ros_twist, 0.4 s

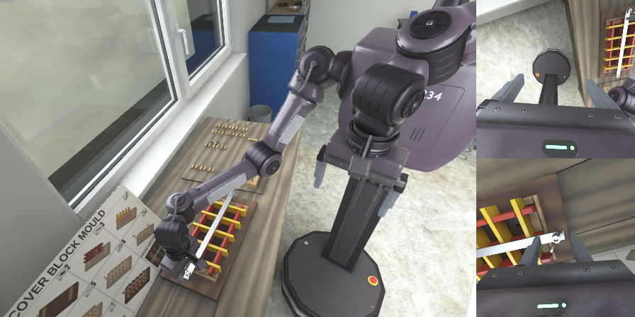R 577 -358 95, 0 -1 -100, 99 10 0, 52. L 376 -24 479, 0 0 -100, 0 -100 0, 110. Base. Camera 735 6 854, -58 -47 -66, -60 80 -5

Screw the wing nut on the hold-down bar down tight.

right_twist: {linear: {x: 0.001, y: -0.002, z: -0.001}, angular: {x: 0.01, y: 0.01, z: 1.96}}
right_gripper: {position: 0.052}
left_twist: {linear: {x: 0.000, y: 0.000, z: 0.000}, angular: {x: 0.00, y: 0.00, z: 0.00}}
left_gripper: {position: 0.110}
cmd_vel: {linear: {x: 0.000, y: 0.000}, angular: {z: 0.000}}
